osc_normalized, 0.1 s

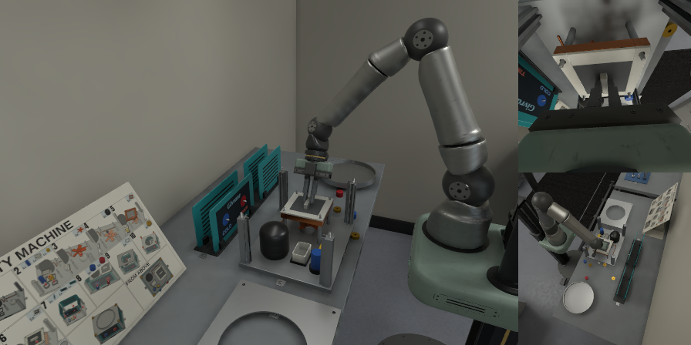R 452 51 131, -1 46 -89, -100 -2 0, 11. Base. Camera 174 906 671, 42 -79 -44, -90 -44 -5

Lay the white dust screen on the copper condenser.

[0.000, 0.000, 0.000, 0.000, 0.000, 0.000, 0.57, 0.000, 0.000, 0.000]
